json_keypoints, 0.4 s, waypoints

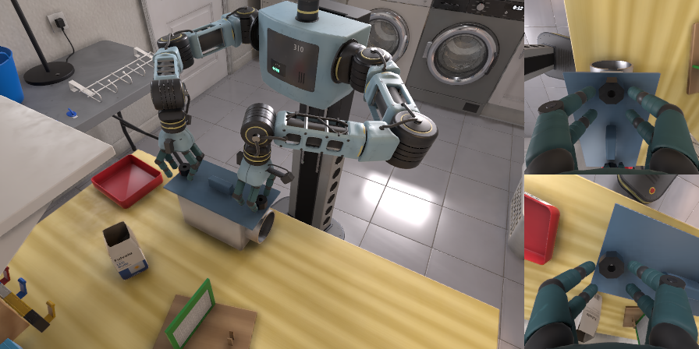R 544 0 159, 7 4 -100, -56 83 0, 42, tips 19 -29 131, 19 29 131, -19 29 131, -19 -28 131. L 473 206 159, 2 -8 -100, 97 25 0, 42, tips 19 29 131, 19 -29 131, -19 -29 131, -19 28 131. Base. Camera 840 606 756, -51 -51 -69, -71 71 -1
{"right": {"points": [535.3, -5.5, 278.7, 561.4, -26.0, 159.2, 526.4, 25.3, 158.9], "thumb": [18.5, -29.2, 130.6], "index": [18.6, 29.1, 131.0], "middle": [-18.6, 28.7, 131.3], "ring": [-18.6, -28.4, 130.7]}, "left": {"points": [470.6, 214.9, 278.5, 502.9, 213.8, 158.8, 442.9, 198.1, 158.9], "thumb": [18.6, 29.2, 131.2], "index": [18.6, -29.0, 131.2], "middle": [-18.6, -28.7, 131.0], "ring": [-18.6, 28.5, 131.2]}, "base": [0.0, 0.0, 0.000]}

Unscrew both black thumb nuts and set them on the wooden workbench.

{"right": {"points": [537.6, -11.4, 270.7, 543.9, -43.9, 151.2, 551.4, 18.0, 151.1], "thumb": [18.5, -29.6, 130.6], "index": [18.6, 28.9, 131.0], "middle": [-18.6, 27.9, 131.1], "ring": [-18.6, -28.7, 130.7]}, "left": {"points": [465.0, 214.9, 271.0, 488.2, 192.4, 151.3, 432.6, 220.3, 151.5], "index": [18.6, -29.2, 131.2], "middle": [-18.6, -28.4, 130.8], "ring": [-18.6, 28.6, 130.5]}}
